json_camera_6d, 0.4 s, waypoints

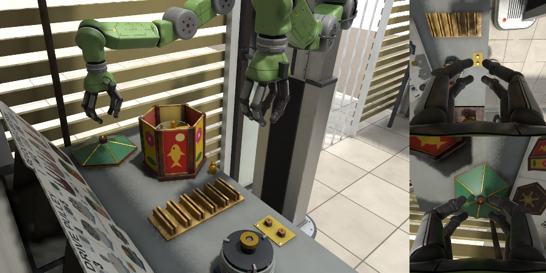R -327 -70 1040, 0 87 50, -70 36 -62, 40, tips 18 -28 147, 18 28 147, -18 28 147, -18 -28 147. L 132 -47 725, -2 87 50, 82 -27 51, 15, tips 18 15 146, 18 -16 146, -18 -15 147, -18 15 146. Base. Camera 610, 1 -87 -50
{"right": {"position": [-0.327, -0.070, 1.040], "rotation": [0.716, 0.351, -0.603, -0.698, 0.356, -0.622], "gripper": 0.040, "thumb": [0.018, -0.028, 0.147], "index": [0.018, 0.028, 0.147], "middle": [-0.018, 0.028, 0.147], "ring": [-0.018, -0.028, 0.147]}, "left": {"position": [0.132, -0.047, 0.725], "rotation": [-0.574, -0.414, 0.706, 0.818, -0.273, 0.506], "gripper": 0.015, "thumb": [0.018, 0.015, 0.146], "index": [0.018, -0.016, 0.146], "middle": [-0.018, -0.015, 0.147], "ring": [-0.018, 0.015, 0.146]}, "base": [0.000, 0.000, 0.000]}

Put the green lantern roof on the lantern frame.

{"right": {"position": [-0.360, -0.038, 1.084], "rotation": [0.678, 0.375, -0.633, -0.735, 0.327, -0.594], "gripper": 0.040, "thumb": [0.018, -0.028, 0.147], "index": [0.018, 0.028, 0.147], "middle": [-0.018, 0.028, 0.147], "ring": [-0.018, -0.028, 0.147]}, "left": {"position": [0.132, -0.047, 0.725], "rotation": [-0.574, -0.415, 0.705, 0.818, -0.274, 0.505], "gripper": 0.015, "thumb": [0.018, 0.014, 0.146], "index": [0.018, -0.016, 0.146], "middle": [-0.018, -0.015, 0.147], "ring": [-0.018, 0.015, 0.146]}, "base": [0.000, 0.000, 0.000]}
